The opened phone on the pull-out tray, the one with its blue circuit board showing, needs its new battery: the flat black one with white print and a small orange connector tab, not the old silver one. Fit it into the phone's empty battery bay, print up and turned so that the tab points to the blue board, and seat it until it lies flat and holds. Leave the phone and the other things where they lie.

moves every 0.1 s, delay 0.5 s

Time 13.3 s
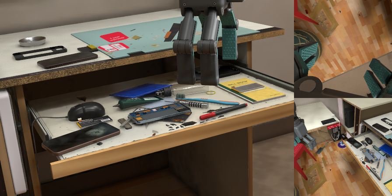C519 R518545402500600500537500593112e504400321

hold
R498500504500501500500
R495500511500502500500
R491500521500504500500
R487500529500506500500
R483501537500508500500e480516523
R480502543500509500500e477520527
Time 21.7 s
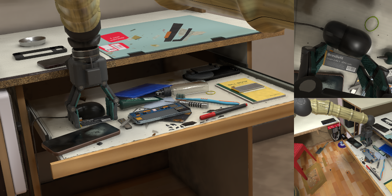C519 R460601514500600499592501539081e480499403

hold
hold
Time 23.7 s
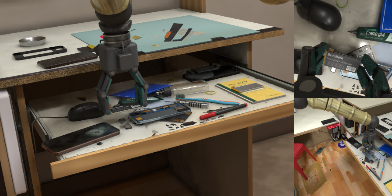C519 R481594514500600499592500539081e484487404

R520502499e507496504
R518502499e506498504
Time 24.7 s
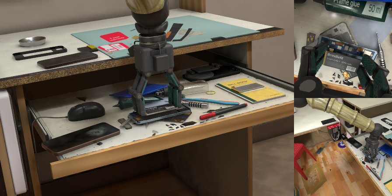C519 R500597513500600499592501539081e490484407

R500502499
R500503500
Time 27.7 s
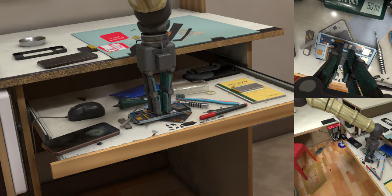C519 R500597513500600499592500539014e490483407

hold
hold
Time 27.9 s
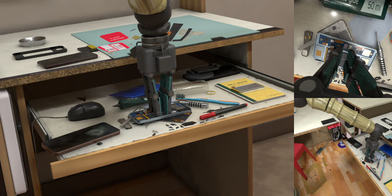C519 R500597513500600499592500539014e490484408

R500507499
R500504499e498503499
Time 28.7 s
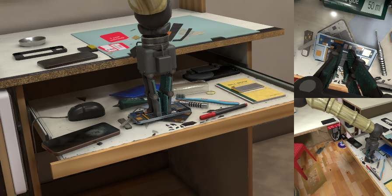C519 R500597513500600500592500539014e490483407

R501477495500500500540e500486494
R502480495500500500540e499489495
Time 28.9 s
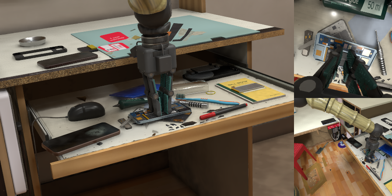C519 R501596513500600499592500539014e490481407

R502487497500500500540e500492497
R501492498500500500523
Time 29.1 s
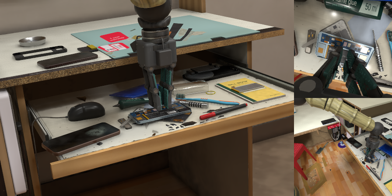C519 R501590513500600499592501539026e490477405

hold
hold
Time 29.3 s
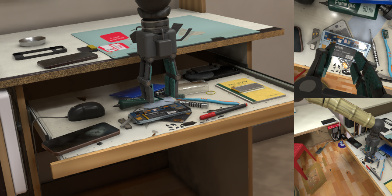C519 R501585511500600499592501540057e489474403

R500499499
hold
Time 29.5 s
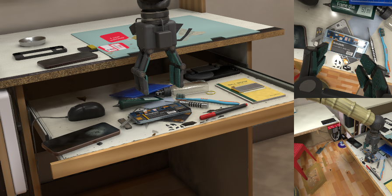C519 R501581510499600499592501539102e489472403

hold
hold
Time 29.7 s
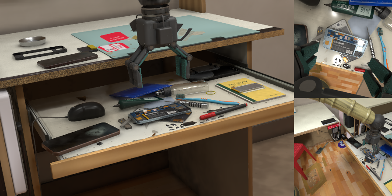C519 R502580510499600499592501539112e489471402

hold
hold
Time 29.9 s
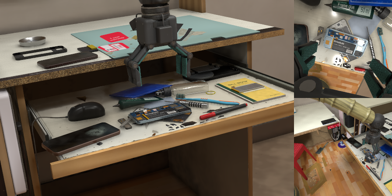C519 R501580510500600499592501539112e489471402

hold
hold
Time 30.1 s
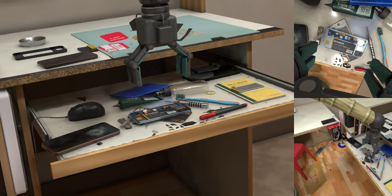C519 R502580510500600499592501539112e489471402

hold
hold
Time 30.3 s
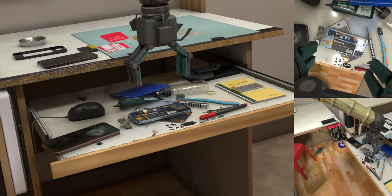C519 R502580510500600499592501539112e489471402

hold
hold
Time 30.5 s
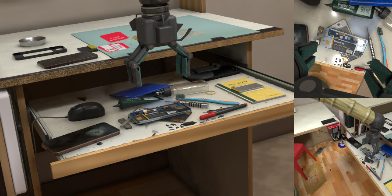C519 R502580510500600499592501539112e489471402

done
